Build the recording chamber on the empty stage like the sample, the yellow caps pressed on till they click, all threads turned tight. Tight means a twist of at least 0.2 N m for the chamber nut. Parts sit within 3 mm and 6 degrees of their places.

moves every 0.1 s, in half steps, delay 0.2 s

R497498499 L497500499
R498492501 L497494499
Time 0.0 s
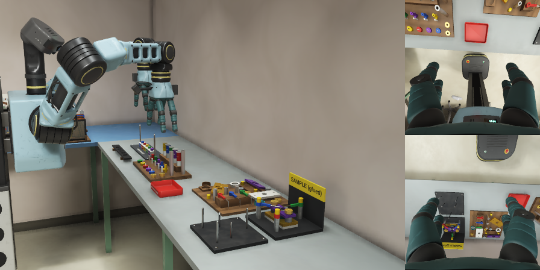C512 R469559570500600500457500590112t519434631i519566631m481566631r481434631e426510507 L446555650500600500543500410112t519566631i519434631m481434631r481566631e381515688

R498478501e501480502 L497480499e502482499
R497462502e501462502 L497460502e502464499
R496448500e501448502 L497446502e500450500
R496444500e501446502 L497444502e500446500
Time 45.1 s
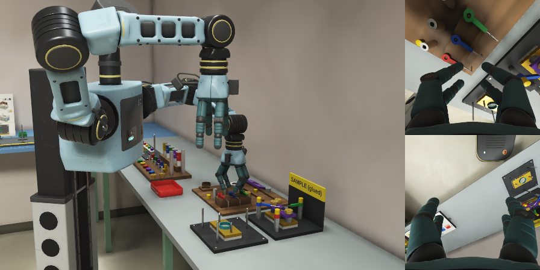C512 R506548472500600500516500599112t519434631i519566631m481566631r481434631e435498443 L528620604497600495580499440030t519523631i519477631m481476632r481523631e487543667

L523506640499600503500
L522508638500598504500
L518520621502586503500
L514534600502570503500
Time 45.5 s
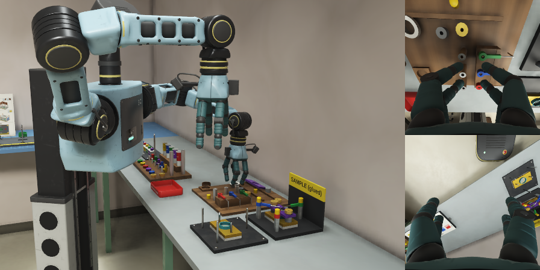C512 R506548472500600500516500599112t519434631i519566631m481566631r481434631e435498443 L532621627492600496534499406030t519523631i519477631m481476632r481523631e476545673

L511542565503546501500
L506540534503526501500
L500526512
hold
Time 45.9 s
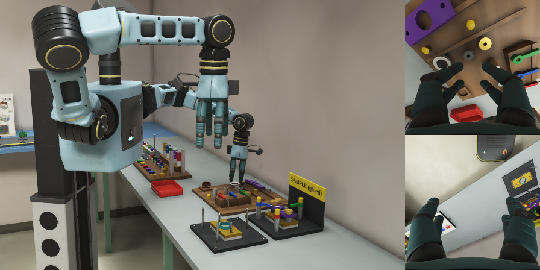C512 R506548472500600500516500599112t519434631i519566631m481566631r481434631e435498444 L534626645489599500491499400030t519523631i519477631m481476632r481523631e473546674

hold
hold
hold
hold
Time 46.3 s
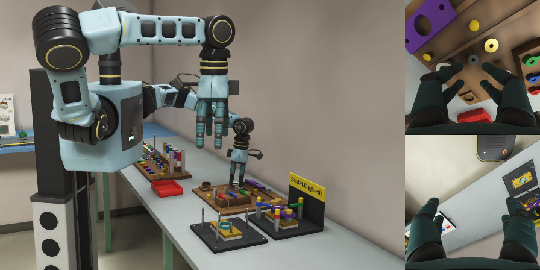C512 R506548472500600500516500599112t519434631i519566631m481566631r481434631e435498444 L535629647489599502486500401030t519523631i519477631m481476632r481523631e474547673

hold
L498498497
hold
hold
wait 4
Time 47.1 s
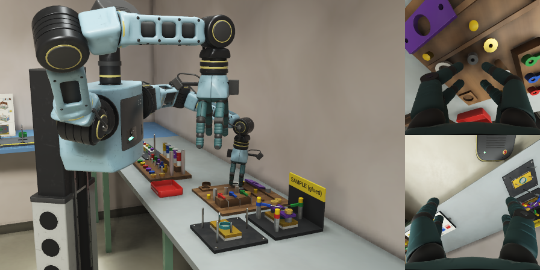C512 R506548472500600500516500599112t519434631i519566631m481566631r481434631e435498444 L535629646489599502487500401030t519523631i519477631m481476632r481523631e474547673

L499512498
L499524498
L499532498
L500530500499500498500
L500524500
L497520499
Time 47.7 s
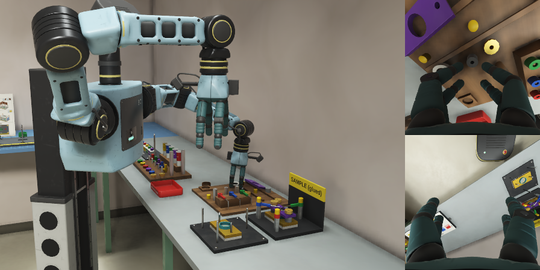C512 R506548472500600500516500599112t519434631i519566631m481566631r481434631e435498444 L535632646489599502487500401030t519523631i519477631m481476632r481523631e476547673

L499512498
hold
hold
L497500499
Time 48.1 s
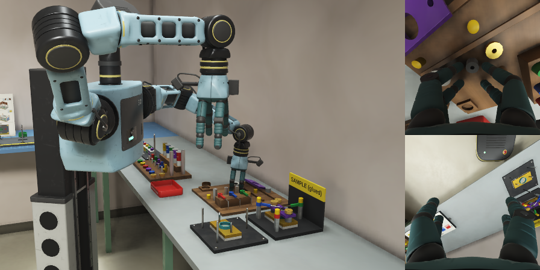C512 R506548472500600500516500599112t519434631i519566631m481566631r481434631e435498444 L535636646490599501487500401030t519523631i519477631m481476632r481523631e477548672

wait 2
Lt500494500i500510500m500506500r500494500
hold
Lt500494500i500505500m500506500r500494500
Lt500494500i500505500m500506500r500494500
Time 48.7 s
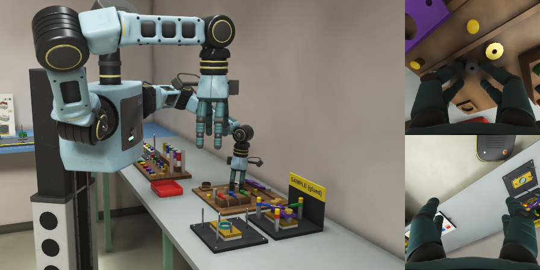C512 R506548472500600500516500599112t519434631i519566631m481566631r481434631e435498444 L535636646490599501487500401028t519522631i519478631m481477632r481523631e477548672

Lt500497499i500503499m500503499r500498499
Lt500494498i500510497m500508497r500493497
Lt500491496i500516494m500512495r500488495
Lt500489496i500519492m500514494r500486494
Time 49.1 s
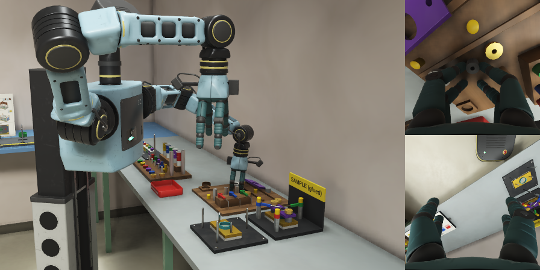C512 R506548472500600500516500599112t519434631i519566631m481566631r481434631e435498444 L535636646490599501487500401019t519517632i519483632m481484632r481516631e477548672

L498494501
L498488501t500489496i500520492m500507497r500493497
L499474498
L498460497
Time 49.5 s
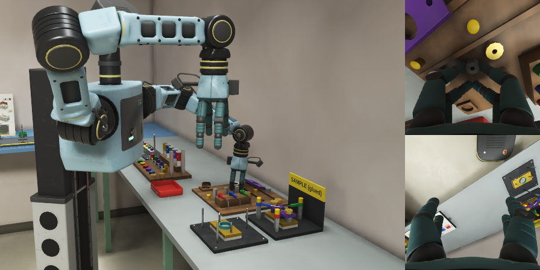C512 R506548472500600500516500599112t519434631i519566631m481566631r481434631e435498444 L535636646490599501487500401016t519517631i519484631m481494627r481506627e477548672

L496444486500504500500t500490497i500516494m500504499r500496499
L491428470500512500500t500493498i500511496m500499501r500501501
L482428443500522500500t500494498m500498501r500502501
L474442412500532500500t500493498i500513496m500501500r500499500
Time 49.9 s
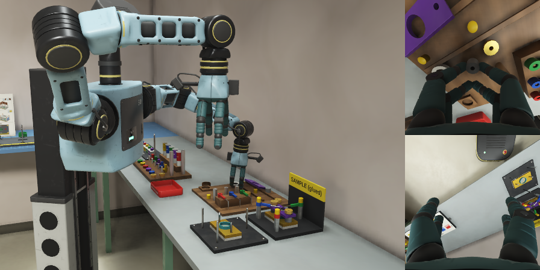C512 R506548472500600500516500599112t519434631i519566631m481566631r481434631e435498444 L535631646490600501486500401016t519517631i519484631m481494628r481506627e475547673

Re503502501 L468464387501540502500t500491497i500515495m500503499r500497499e532486487
L465482375501546502500t500490497i500516494m500505498r500496498e549484476
L462492370501548502500t500489496i500518492m500506497r500495497e560484471
L461498368498548501500t500488496i500519492m500507497r500493497e568488461
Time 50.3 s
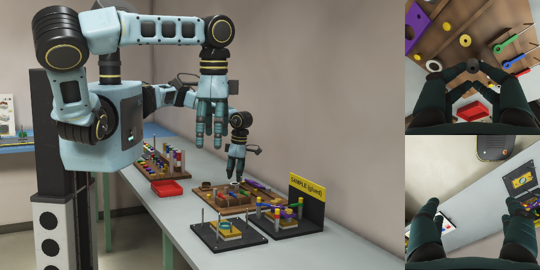C512 R506548472500600500516500599112t519434631i519566631m481566631r481434631e435498444 L531621633491600503471500404017t519517631i519484632m481493628r481507628e475546673

L460500367498548501500e576486451
L460502367498548501500m500506497e583486440
L460502367498550501500e584486432
L460502367498550501500e586488419
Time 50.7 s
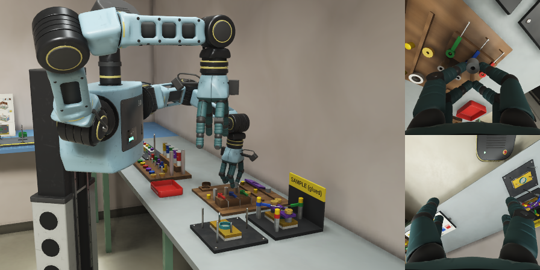C512 R506548472500600500516500599112t519434631i519566631m481566631r481434631e435498444 L526620612492599506446501416016t519517631i519484631m481494628r481506628e486543667

L461502366498548501500
L461502366498548501500
L463502372498546501500
L464500385496542500500
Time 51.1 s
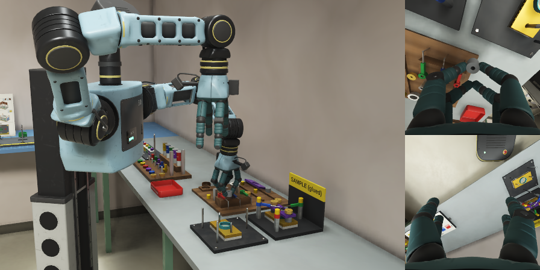C512 R506548472500600500516500599112t519434631i519566631m481566631r481434631e435498444 L520620590494599509424501435016t519517631i519484631m481494628r481506628e500541654

L471500407496534500500
L477500431496526500500
L486500456498516501500
L491500479t500490496i500516493m500504498r500496498
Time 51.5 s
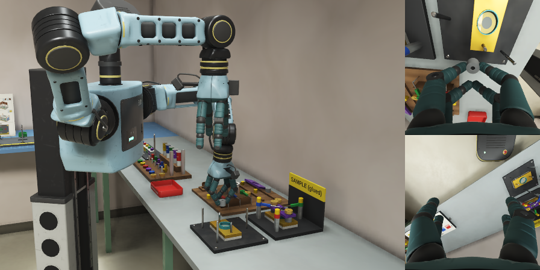C512 R506548472500600500516500599112t519434631i519566631m481566631r481434631e435498444 L514620570495599509411500455016t519517631i519484631m481494628r481506628e511541638

Lt500493498i500511496m500499500r500501500
L497500499t500494498i500510496m500497501r500503501
hold
hold
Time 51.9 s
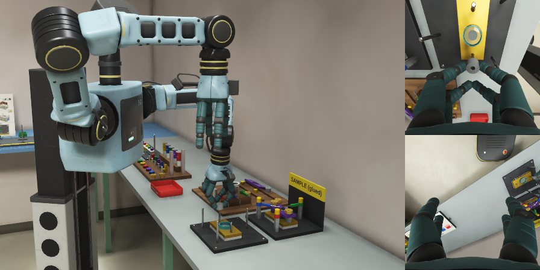C512 R506548472500600500516500599112t519434631i519566631m481566631r481434631e435498443 L513620565496599509408500462016t519517631i519484631m481493628r481506628e513542632

Lt500494498
hold
L499500503
hold
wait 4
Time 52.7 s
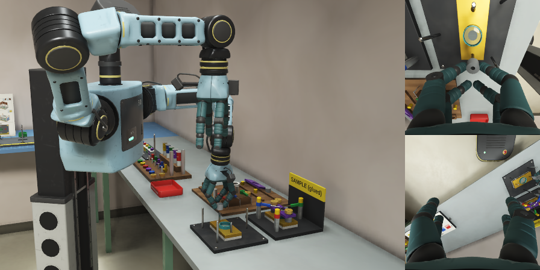C512 R506548472500600500516500599112t519434631i519566631m481566631r481434631e435498443 L513621565496599509408499462017t519517631i519484631m481491629r481509629e513542633

hold
L499506503501500497500
L498512504
L497516502
L498516501
L498520501e502504496
L498526501e503504493
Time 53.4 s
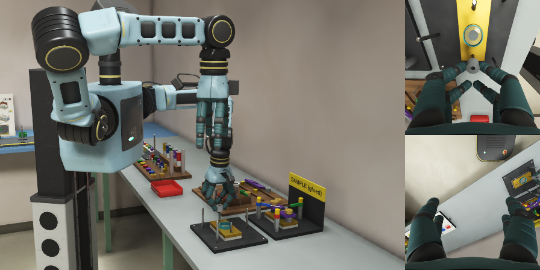C512 R506548472500600500516500599112t519434631i519566631m481566631r481434631e435498443 L513622565497599510408501462017t519517631i519484631m481491629r481509629e513543632

L498534501
L498538501
L498534501
L498526501
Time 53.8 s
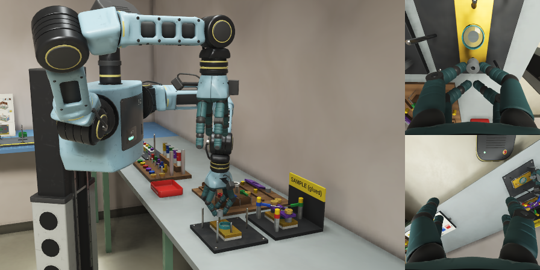C512 R506548472500600500516500599112t519434631i519566631m481566631r481434631e435498443 L513627565497599510408500461017t519517631i519484631m481491629r481509629e513544631

hold
hold
hold
hold
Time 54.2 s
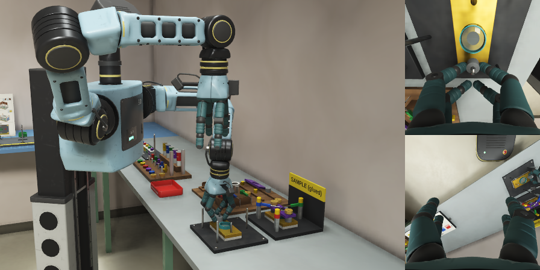C512 R506548472500600500516500599112t519434631i519566631m481566631r481434631e435498443 L513631565496599510408500462017t519517631i519484631m481491629r481509629e514546630

Lt500497499i500505498
Lt500499500i500501500
Lt500502500i500498500m500498500r500502500
Lt500504500i500496500m500496500r500504500
Lm500496500r500504500
hold
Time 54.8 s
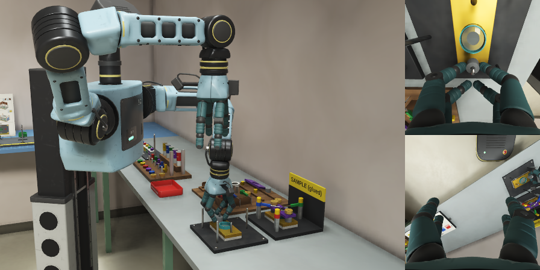C512 R506548472500600500516500599112t519434631i519566631m481566631r481434631e435498443 L513631565497599509408501462019t519518632i519482632m481491629r481509629e514546630

hold
Lt500501500
L498488501
L499468503
L503440508500492500500t500499500m500496501r500503501
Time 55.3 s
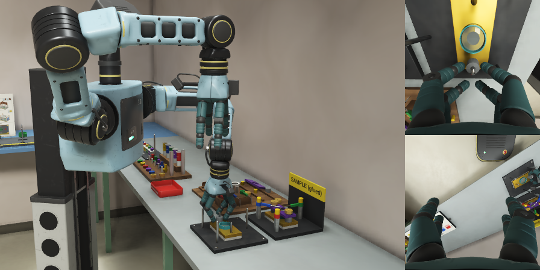C512 R506548472500600500516500599112t519434631i519566631m481566631r481434631e435498443 L513631565497599509408501462026t519521631i519479632m481487629r481513629e514546630

L510414515500478500500m500495502r500505502
L519410530500456500500i500501500m500494502r500506502
L534426549500428500500t500499500
L543456563501408502500r500503501
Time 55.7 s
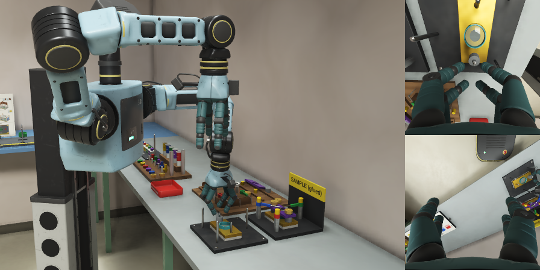C512 R506548472500600500516500599112t519434631i519566631m481566631r481434631e435498443 L513623566496600509409501458026t519521631i519479632m481485630r481515629e513542633

L550484570501396502500
L552502574501392502500e465502560
L550510575500390500500m500499500r500501500e463502557
L550514575500390500500
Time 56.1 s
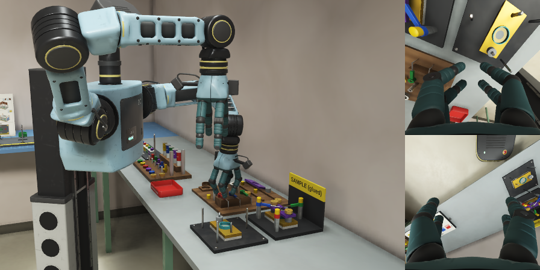C512 R506548472500600500516500599112t519434631i519566631m481566631r481434631e435498443 L520614575492600506438500422024t519520631i519480631m481481631r481519631e508539643

L551514572500390500500
L552516574502392499500
L552516574502392499500
L550514575502392499500
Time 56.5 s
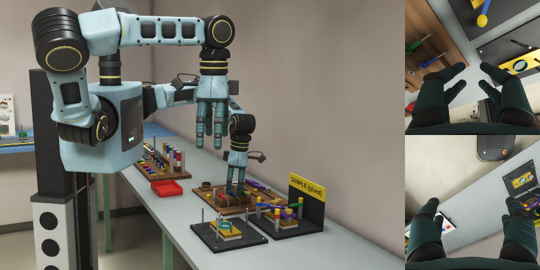C512 R506548472500600500516500599112t519434631i519566631m481566631r481434631e435498444 L529616587489599500497499400024t519520631i519480631m481480631r481520631e501540653

L549514573500392500500
L549514573500392500500
L549514573500390500500e475506523
L551514572502390499500e479504518
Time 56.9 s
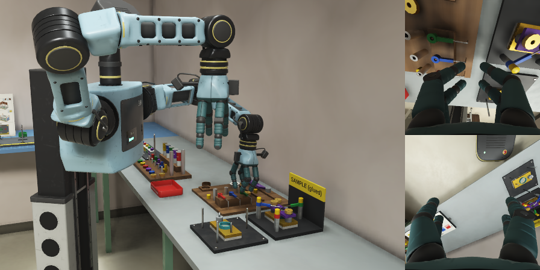C512 R506548472500600500516500599112t519434631i519566631m481566631r481434631e435498444 L538619599491599494557500418024t519520631i519480631m481480631r481520631e496543659

L551514572502390499500e484498512
L550514570502392499500
L548514571500392500500
L548514571500392500500
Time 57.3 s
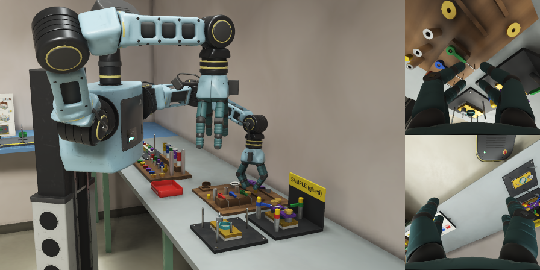C512 R506548472500600500516500599112t519434631i519566631m481566631r481434631e435498443 L546621611496599490595500468024t519520631i519480631m481480631r481520631e492544663

L549514573500390500500
L551514572502390499500
L550514570502390499500
L550514570502392499500
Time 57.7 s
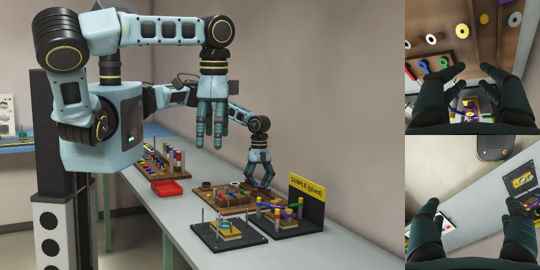C512 R506548472500600500516500599112t519434631i519566631m481566631r481434631e435498444 L555624623503599489596501529024t519520631i519480631m481480631r481520631e490545664

L550514570502392499500
L548512567502396499500e522500483
L544512562502402499500
L537508550501418497500
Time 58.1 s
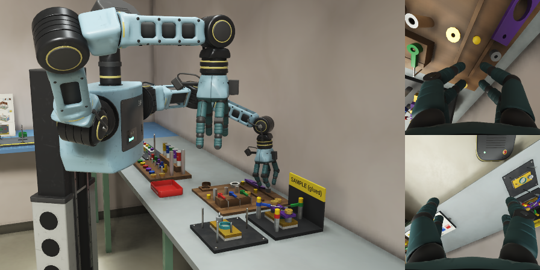C512 R506548472500600500516500599112t519434631i519566631m481566631r481434631e435498444 L564627635508599493560501580024t519520631i519480631m481480631r481520631e491546663

L527506538501440497500
L515504524499462498500
L508500512
hold
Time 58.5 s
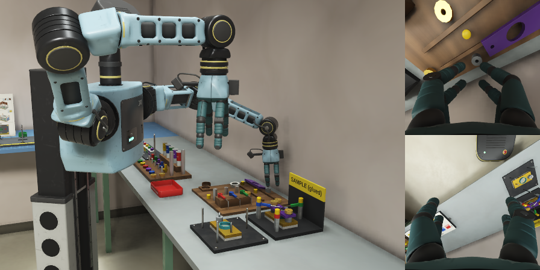C512 R506548472500600500516500599112t519434631i519566631m481566631r481434631e435498444 L571629644510599498514500599024t519520631i519480631m481480631r481520631e495546660

hold
L497498499502500499500
hold
hold
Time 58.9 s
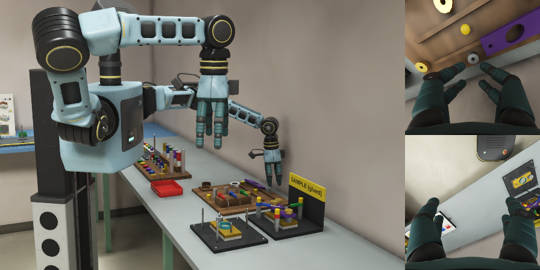C512 R506548472500600500516500599112t519434631i519566631m481566631r481434631e435498444 L572629646511599499505501600024t519520631i519480631m481480631r481520631e495547660

hold
hold
hold
L498498497
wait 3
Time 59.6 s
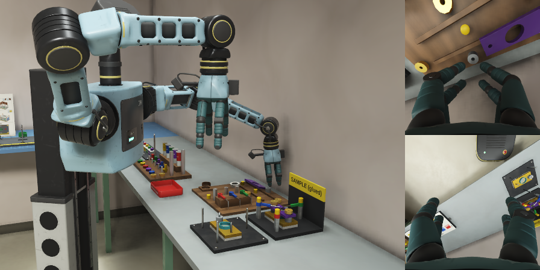C512 R506548472500600500516500599112t519434631i519566631m481566631r481434631e435498444 L572629646511599499505500600024t519520631i519480631m481480631r481520631e495547660

L497498499
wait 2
L496510500501508502500
L493522500501516502500
L493530500501516502500
L496530500500512500500
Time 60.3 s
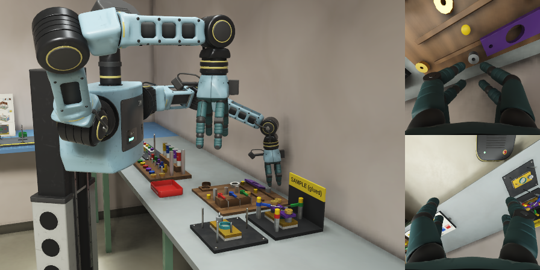C512 R506548472500600500516500599112t519434631i519566631m481566631r481434631e435498444 L572629646511599499506500600024t519520631i519480631m481480631r481520631e495547660

L497524499
L497522499
hold
hold
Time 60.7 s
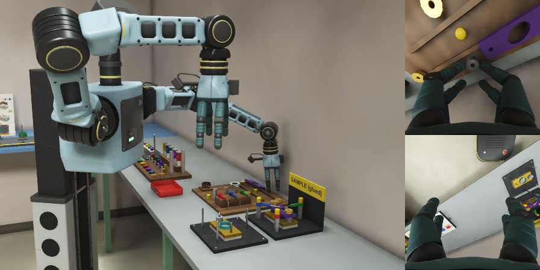C512 R506548472500600500516500599112t519434631i519566631m481566631r481434631e435498444 L571634646510599499514500599024t519520631i519480631m481480631r481520631e496549659

hold
hold
Lt500494500i500506500m500504500r500495500
hold
Lt500494500i500506500m500504500
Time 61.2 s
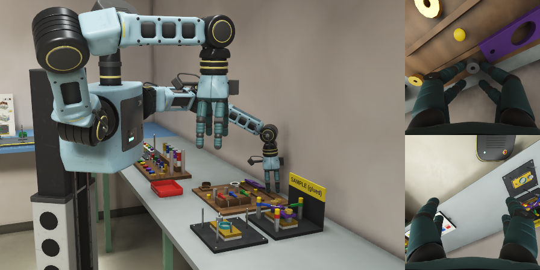C512 R506548472500600500516500599112t519434631i519566631m481566631r481434631e435498444 L571636646510599499514500599024t519520631i519480631m481480631r481520631e496549659

Lt500500499i500501499m500504500r500496500
Lt500496498i500507497m500503499r500497499
Lt500492497i500514495m500509497r500491497
Lt500487496i500519493m500514494r500486494
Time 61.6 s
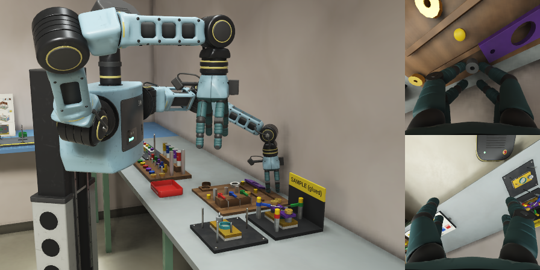C512 R506548472500600500516500599112t519434631i519566631m481566631r481434631e435498444 L571636646510599499514500599018t519517632i519482632m481484631r481515631e496549659

hold
Lt500488495i500519492
L498492501
L497482499
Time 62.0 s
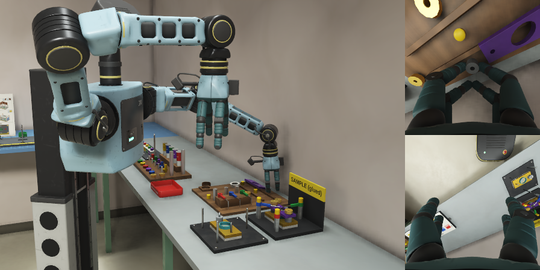C512 R506548472500600500516500599112t519434631i519566631m481566631r481434631e435498444 L571636646510599499514500599016t519515631i519483632m481493628r481506628e496549659

L497464499
L496448493
L489430479500506500500
L479420456500512500500
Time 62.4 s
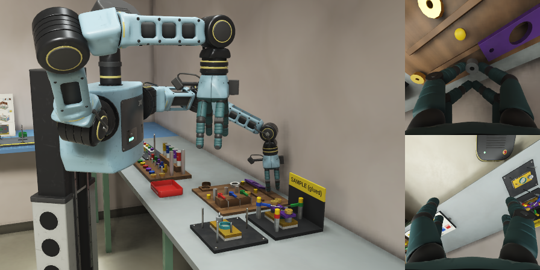C512 R506548472500600500516500599112t519434631i519566631m481566631r481434631e435498444 L571634646510599499514500599016t519515631i519483632m481494628r481506628e496549659

L465428427500520500500
L455446400500528500500
L448468381501532502500e499478498
L444482372499536503500
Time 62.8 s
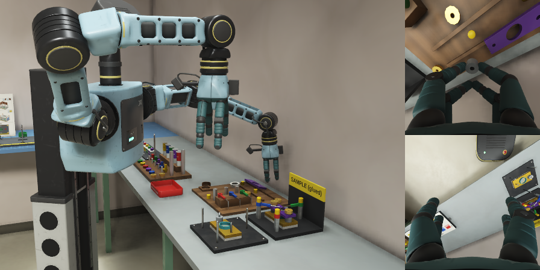C512 R506548472500600500516500599112t519434631i519566631m481566631r481434631e435498444 L568622640511599498519500598016t519515631i519483632m481494628r481506628e492544662

L442488369498536501500
L439490368498536501500
L438492371498536501500
L440492370498536501500
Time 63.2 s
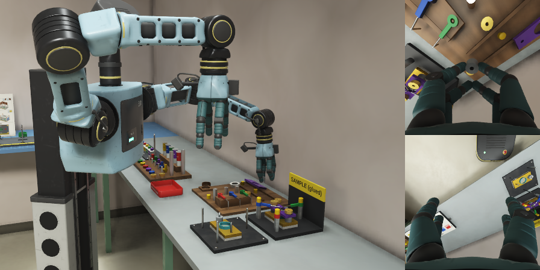C512 R506548472500600500516500599112t519434631i519566631m481566631r481434631e435499444 L560618620510599497538499593016t519515631i519483632m481494628r481506628e493542662

L440492370498536501500
L440492370498536501500e546488446
L440492370498536501500e548486441
L441490371498536501500e550486430
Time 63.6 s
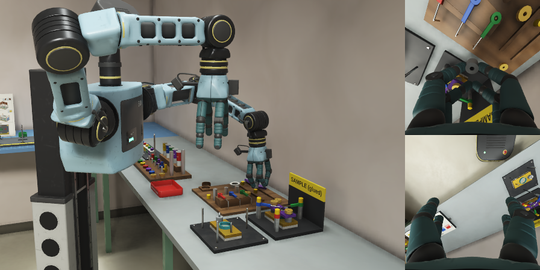C512 R506548472500600500516500599112t519434631i519566631m481566631r481434631e435499444 L551616598509599495556499583016t519515631i519483632m481494628r481506628e498541657

L441490371498536501500
L441490371498536501500
L439492372498536501500
L439492372498536501500
